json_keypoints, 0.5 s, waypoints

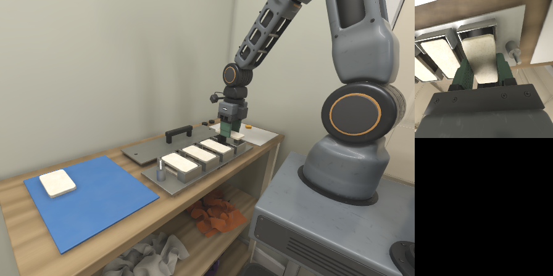R 385 -97 932, 1 0 -100, -12 -99 -1, 44. Base. Camera 110 482 1164, 49 -78 -38, -83 -56 7
{"arm": {"points": [383.9, -97.4, 1051.8, 388.8, -65.1, 932.0, 381.4, -128.6, 931.6]}, "base": [0.0, 0.0, 0.000]}

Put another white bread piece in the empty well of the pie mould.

{"arm": {"points": [386.3, -95.1, 1022.2, 389.9, -64.0, 902.1, 382.5, -126.7, 902.3]}}
